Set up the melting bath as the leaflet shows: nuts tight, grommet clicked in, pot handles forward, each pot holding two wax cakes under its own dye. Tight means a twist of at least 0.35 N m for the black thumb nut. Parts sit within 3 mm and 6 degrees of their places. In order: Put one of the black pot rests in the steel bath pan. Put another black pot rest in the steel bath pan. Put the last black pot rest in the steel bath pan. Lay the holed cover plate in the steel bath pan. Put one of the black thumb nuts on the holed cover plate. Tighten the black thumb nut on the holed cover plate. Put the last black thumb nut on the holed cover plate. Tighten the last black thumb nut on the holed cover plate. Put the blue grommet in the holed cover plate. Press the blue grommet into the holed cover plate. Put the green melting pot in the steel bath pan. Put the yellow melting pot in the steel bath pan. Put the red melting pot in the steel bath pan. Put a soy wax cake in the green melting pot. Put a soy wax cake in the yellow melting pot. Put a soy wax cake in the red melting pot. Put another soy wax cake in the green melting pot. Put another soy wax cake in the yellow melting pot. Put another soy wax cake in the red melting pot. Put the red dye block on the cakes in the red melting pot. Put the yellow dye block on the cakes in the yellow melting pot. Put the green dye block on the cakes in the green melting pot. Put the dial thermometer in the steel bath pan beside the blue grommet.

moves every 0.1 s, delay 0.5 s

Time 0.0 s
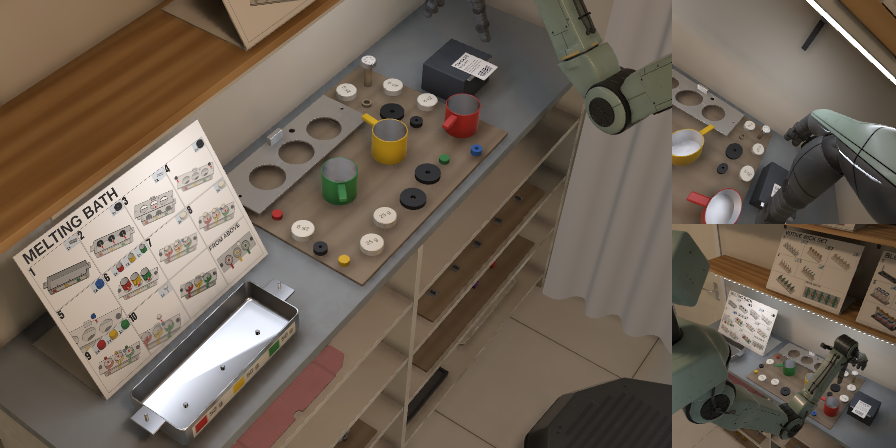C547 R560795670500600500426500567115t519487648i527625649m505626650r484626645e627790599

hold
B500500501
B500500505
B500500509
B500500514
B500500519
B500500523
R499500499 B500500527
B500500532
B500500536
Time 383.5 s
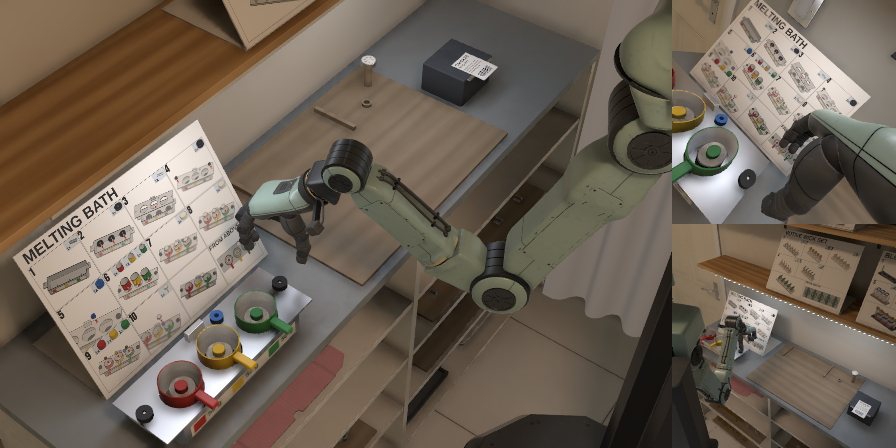C547 R470827548497600501409497542076t519507649i531601650m508602650r487549579e567823523

R515500550501503502500t500499500i500498500m500499500r500500501
R515500550m501500500
R515500550502502501500t500505500i500499500m500498500r500500499
R515499550502503501500t500502500i500501500m500499500r500500499
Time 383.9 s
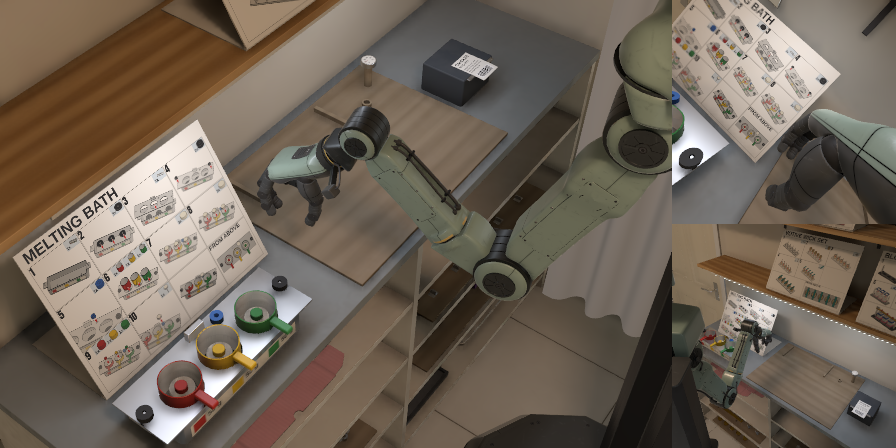C547 R477827570496600502411495545052t519519649i531592650m508590650r487549579e570823531

R515500550501503501500t500502500i500500499m500499500
R514500550501502502500t500501500i500501500r500500501
R515500549501502502500
R515500550502503501500
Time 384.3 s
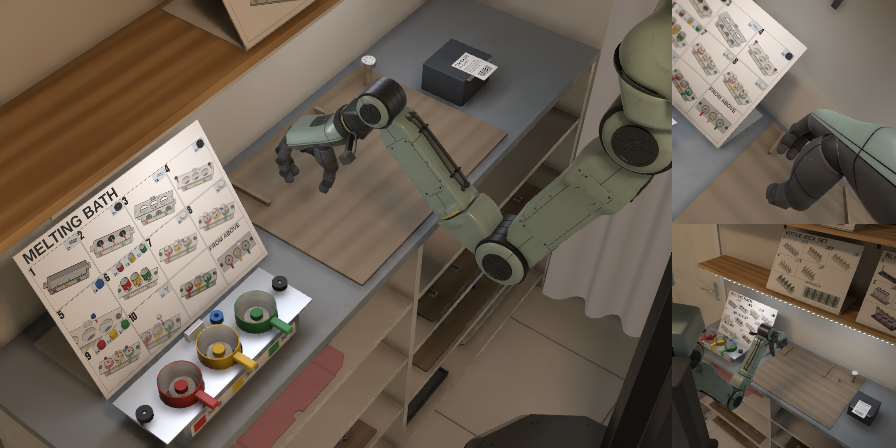C547 R484827592494600502412493548050t519520649i531588650m508590650r487549580e573822539

R515500550502503501500
R515499549
R515499550501502501500
R515500550501503502500
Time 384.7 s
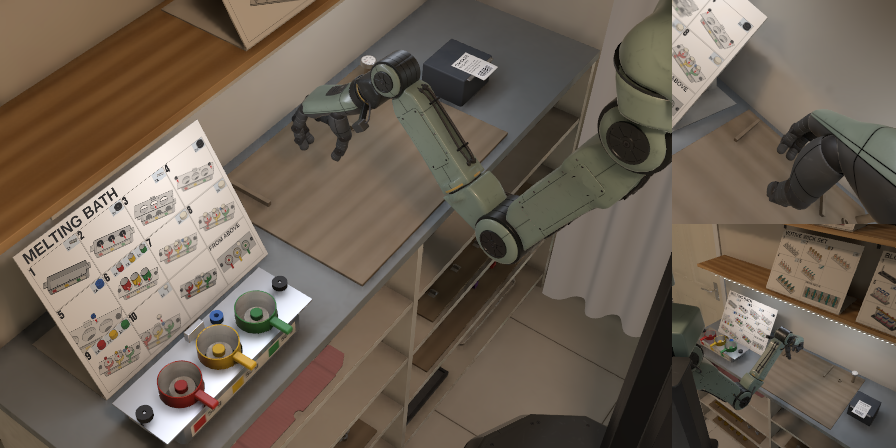C547 R491827614492600504414491551047t519523649i531588650m508589650r487549579e574819549

R515500549502503502500
R515500549
R515500549502502501500
R515500550502503502500
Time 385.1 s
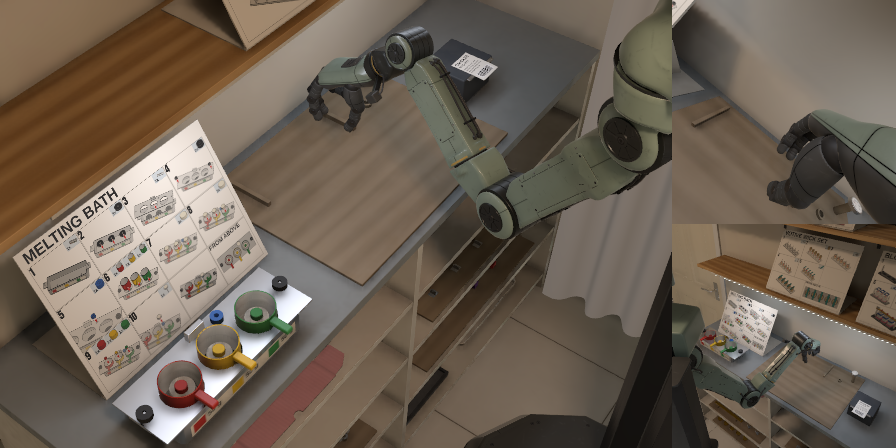C547 R498827636490599506416489553046t519523649i531589650m508589650r487549580e575815560

R514500550501503502500
R514499549501503501500
R515499549502503501500
R513499542
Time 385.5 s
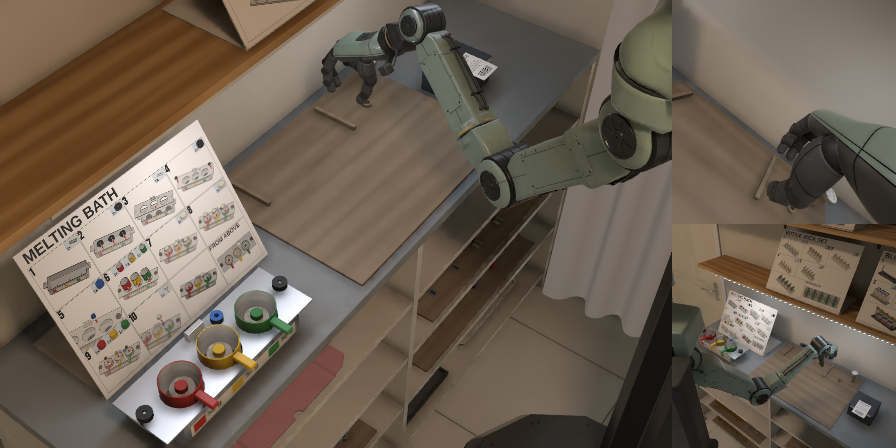C547 R505827659489599507418487556046t519523649i531589650m508589650r487549580e576808572

R509499532502501501500
R505499519502501501500
R502500507
hold
